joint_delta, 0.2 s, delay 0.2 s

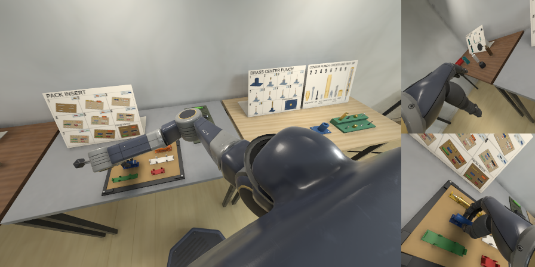R joints 2 73 -94 68 39 -85 100, 571 4 48, 0 0 -100, 88 -47 -1, 12, tips 15 33 124, 24 60 125, 6 60 125, -10 42 56, -22 42 51. L joints 20 35 14 118 -1 -94 -8, 484 427 254, 33 18 -93, -82 -43 -37, 96, tips 15 12 123, 21 -106 124, 4 -106 125, -13 -107 122, -28 -104 102. Torso joints 627. Base. Head -40 48. Camera 95 -49 627, 51 -43 -74, -64 -77 0

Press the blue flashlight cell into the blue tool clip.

R496486496486490513503488t503523491i498488495m500489495r500500500l501500500 L499500499498499501500500 B500500500
